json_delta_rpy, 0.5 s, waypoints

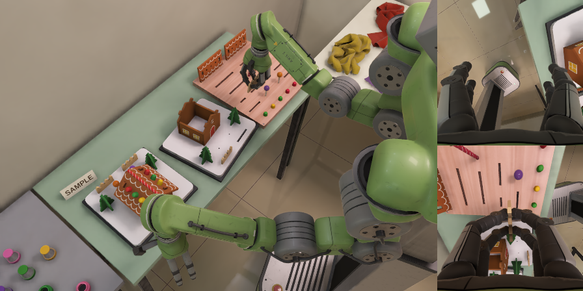R 475 -330 134, 6 -5 -100, -96 26 -7, 1, tips 18 -8 146, 18 8 146, -18 9 146, -18 -7 146. L 460 337 136, 0 0 -100, 74 -67 0, 126, tips 18 74 147, 18 -74 147, -18 -74 147, -18 74 147. Base. Camera 236 586 1100, 21 -52 -83, -92 -38 0

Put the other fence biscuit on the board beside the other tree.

{"right": {"position": {"x": 0.6, "y": 131.2, "z": -29.9}, "rotation": {"roll": -2.4, "pitch": -3.6, "yaw": 3.9}, "thumb": {"thumb_x": 0.0, "thumb_y": 12.0, "thumb_z": -5.5}, "index": {"index_x": 0.0, "index_y": -16.5, "index_z": -8.6}, "middle": {"middle_x": 0.0, "middle_y": -17.0, "middle_z": -7.6}, "ring": {"ring_x": 0.0, "ring_y": 18.3, "ring_z": -8.9}}, "left": {"position": {"x": 0.2, "y": 0.0, "z": -0.1}}, "base": {"forward": -0.2, "left": -0.4, "turn_left": 0.0}}
